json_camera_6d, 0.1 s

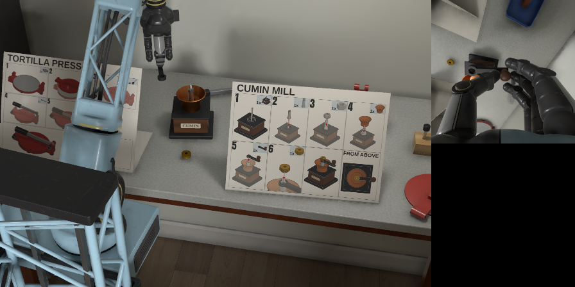R -171 -264 1947, 0 77 64, -14 -63 76, 19, tips 0 -18 175, 30 12 176, 0 24 179, -30 11 176. Camera 1237, 0 -77 -63
{"arm": {"position": [-0.171, -0.264, 1.947], "rotation": [-0.990, 0.093, -0.108, -0.142, -0.635, 0.760], "gripper": 0.019, "thumb": [0.000, -0.018, 0.175], "index": [0.030, 0.012, 0.176], "middle": [0.000, 0.024, 0.179], "ring": [-0.030, 0.011, 0.176]}}

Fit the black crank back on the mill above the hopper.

{"arm": {"position": [-0.127, -0.274, 1.929], "rotation": [-0.970, 0.155, -0.189, -0.245, -0.615, 0.749], "gripper": 0.004, "thumb": [0.000, -0.016, 0.174], "index": [0.030, 0.015, 0.177], "middle": [0.000, 0.014, 0.176], "ring": [-0.030, 0.014, 0.177]}}
